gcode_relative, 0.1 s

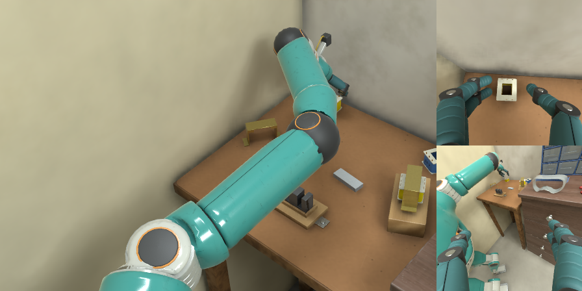R 365 -101 216, 5 89 -45, 97 -14 -18, 126, tips 0 -75 146, 12 74 147, -12 74 147. L 444 823 76, 43 41 -81, 70 -71 1, 58, tips 0 38 145, 12 -37 147, -12 -37 147. Base. Camera 239 -332 945, -5 75 -66, 99 -2 -10

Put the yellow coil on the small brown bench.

T2 G91 G1 X-0.5 Y0.9 Z-4.2 A0.0 B0.0 C0.0 S57.8
